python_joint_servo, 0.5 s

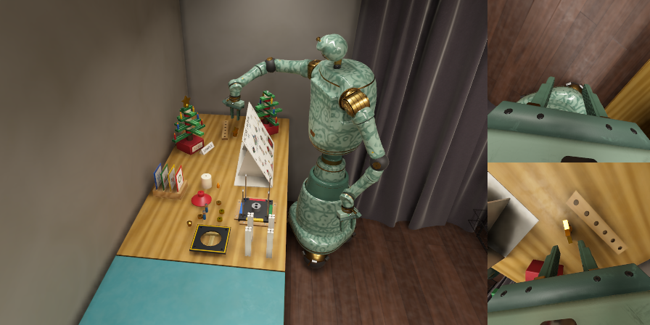R joints 90 53 -100 81 -117 88 -40, 525 -367 915, 0 1 -100, 67 -74 -1, 35. L joints -21 27 -38 65 6 -44 -27, 25 339 496, -5 19 -98, 100 2 -5, 54. Torso joints 353. Base. Camera 946 1627 1954, -19 -80 -56, -97 23 0
right.servo_j([1.564, 0.928, -1.750, 1.411, -2.036, 1.528, -0.693])
right.gripper.move(0.035)
left.servo_j([-0.359, 0.479, -0.671, 1.140, 0.103, -0.768, -0.479])
left.gripper.move(0.054)
torso.move(0.353)
base.move(0.000, 0.000, 0.000)

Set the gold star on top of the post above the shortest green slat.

right.servo_j([1.496, 0.906, -1.744, 1.374, -2.035, 1.457, -0.672])
